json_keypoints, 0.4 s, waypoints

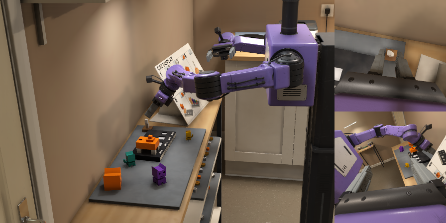R 326 -219 273, 15 99 -7, 97 -16 -19, 94. L 613 31 100, 59 -5 -80, -9 -100 0, 29. Base. Camera 260 1917 893, 13 -91 -38, -99 -13 -4
{"right": {"points": [307.3, -337.4, 281.9, 270.6, -209.8, 284.1, 381.0, -228.5, 262.9]}, "left": {"points": [541.7, 37.3, 196.9, 610.5, 6.5, 100.3, 615.0, 55.5, 100.4]}, "base": [0.0, 0.0, 0.000]}

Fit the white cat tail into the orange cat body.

{"right": {"points": [307.5, -337.5, 281.8, 270.8, -209.8, 284.0, 381.2, -228.6, 262.8]}, "left": {"points": [557.7, 37.0, 172.9, 626.4, 6.2, 76.2, 631.0, 55.2, 76.4]}}
